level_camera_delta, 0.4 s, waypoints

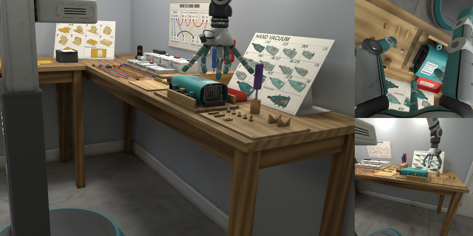R 141 184 1258, 0 100 1, 1 -1 100, 112, tips 0 -69 147, 110 -36 132, 36 50 146, -36 50 147, -112 -37 130. Base. Camera 1179, 1 27 96, 100 -4 0

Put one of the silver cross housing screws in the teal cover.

R535547441499514500468t500514500i503499497m489484499r511484499l500500500 B500500500
